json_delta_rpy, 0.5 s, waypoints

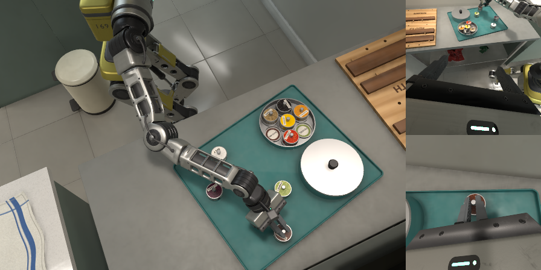R 511 -734 56, 55 -48 -69, -66 -75 0, 12. L 377 163 347, 18 -80 -58, -98 -12 -13, 110. Camera 374 -933 1142, -9 43 -90, 100 2 -9

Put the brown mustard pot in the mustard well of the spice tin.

{"right": {"position": {"x": 0.1, "y": 9.4, "z": 46.0}, "rotation": {"roll": 0.0, "pitch": 0.1, "yaw": 1.5}, "grip": 0.00}, "left": {"rotation": {"roll": 0.0, "pitch": 0.0, "yaw": 0.1}}}
